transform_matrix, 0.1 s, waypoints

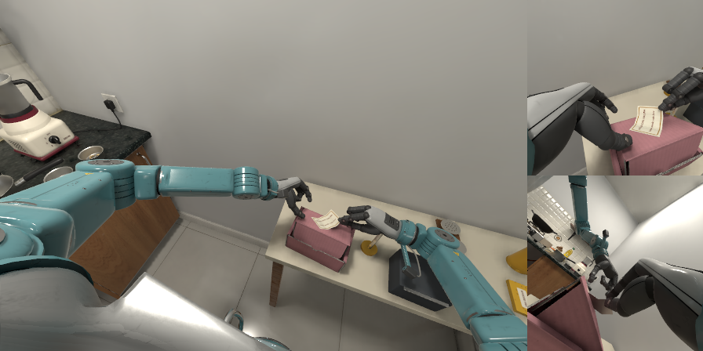R 494 -31 947, 4 81 -59, 3 59 81, 0, tips 15 37 124, 17 46 124, 7 45 62. L 492 79 947, -1 -64 -77, -100 2 0, 33, tips 15 -14 125, 15 -79 125, 6 -43 74. Base. Camera 109 35 1468, 62 30 -73, 43 -90 0
right matrix: -0.999 0.029 0.043 0.494 0.052 0.586 0.809 -0.031 -0.002 0.810 -0.586 0.947; gripper: 0.000; thumb: 0.015 0.037 0.124; index: 0.017 0.046 0.124; middle: 0.007 0.045 0.062
left matrix: -0.011 -1.000 -0.015 0.492 -0.766 0.018 -0.643 0.079 0.643 0.004 -0.766 0.947; gripper: 0.033; thumb: 0.015 -0.014 0.125; index: 0.015 -0.079 0.125; middle: 0.006 -0.043 0.074
base: 0.000 0.000 0.000

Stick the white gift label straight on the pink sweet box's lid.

right matrix: -0.998 0.029 0.046 0.494 0.055 0.585 0.809 -0.031 -0.003 0.810 -0.586 0.947; thumb: 0.019 0.052 0.118; index: 0.020 0.034 0.117; middle: 0.007 0.045 0.063
left matrix: -0.011 -1.000 -0.014 0.491 -0.766 0.017 -0.642 0.078 0.642 0.004 -0.766 0.946; index: 0.015 -0.080 0.125; middle: 0.006 -0.044 0.074
